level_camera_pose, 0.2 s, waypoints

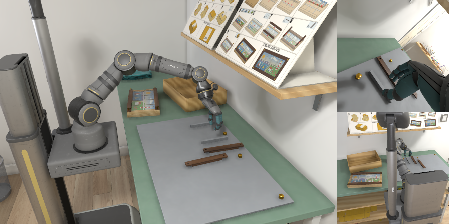R 174 551 947, 0 100 0, 42 0 -91, 31, tips 12 18 105, 18 61 105, 4 62 105. Base. Camera 631, -1 45 89, 100 3 0
R544638487500600500542500409031t500500500i500500500m500500500 B500500500

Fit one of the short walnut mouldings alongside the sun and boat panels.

R553640471500600500526500403031
